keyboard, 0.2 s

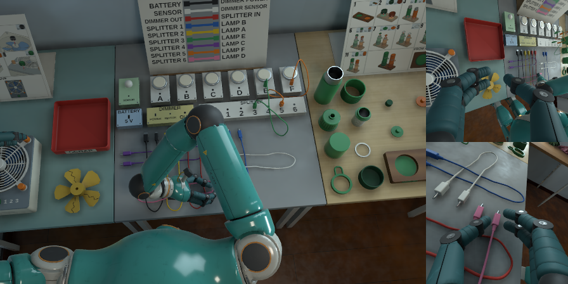R -6 1240 336, 83 55 11, 35 -36 -86, 19, tips 0 -19 145, 12 18 146, -12 18 146. L -519 993 410, 44 82 37, 89 -44 -8, 20, tips 0 19 145, 12 -18 147, -12 -19 147. Base. Camera 1270, 0 93 37, 100 0 0

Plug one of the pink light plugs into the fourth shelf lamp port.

R> d2 f9 x9 thumb 0 2 1 index 0 -2 1 middle 0 -2 1 L> x1
